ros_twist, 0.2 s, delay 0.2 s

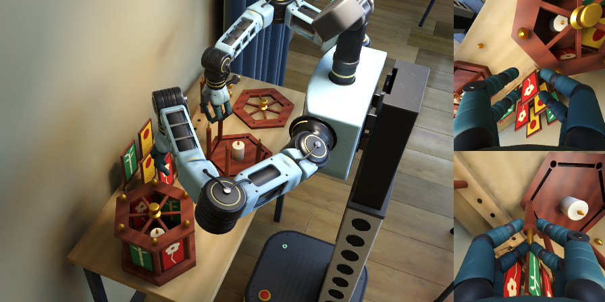R 418 -33 149, 0 0 -100, -90 44 0, 12, tips 19 -13 131, 19 15 131, -19 7 128, -19 -7 128. L 404 279 246, 0 0 -100, 72 69 0, 27, tips 18 22 131, 19 -22 131, -19 -22 131, -19 22 131. Base. Camera -65 1085 1285, 25 -64 -73, -92 -39 2

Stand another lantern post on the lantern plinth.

right_twist: {linear: {x: 0.007, y: -0.003, z: 0.177}, angular: {x: 0.00, y: 0.00, z: 0.00}}
right_gripper: {position: 0.024}
right_thumb: {thumb_x: 0.000, thumb_y: -0.016, thumb_z: 0.000}
right_index: {index_x: 0.000, index_y: 0.015, index_z: 0.000}
right_middle: {middle_x: 0.000, middle_y: 0.035, middle_z: 0.005}
right_ring: {ring_x: 0.000, ring_y: -0.035, ring_z: 0.005}
left_twist: {linear: {x: 0.000, y: 0.000, z: 0.000}, angular: {x: 0.00, y: 0.00, z: 0.00}}
left_gripper: {position: 0.028}
left_thumb: {thumb_x: 0.000, thumb_y: 0.000, thumb_z: 0.000}
left_index: {index_x: 0.000, index_y: 0.000, index_z: 0.000}
left_middle: {middle_x: 0.000, middle_y: 0.000, middle_z: 0.000}
left_ring: {ring_x: 0.000, ring_y: 0.000, ring_z: 0.000}
cmd_vel: {linear: {x: 0.000, y: 0.000}, angular: {z: 0.00}}
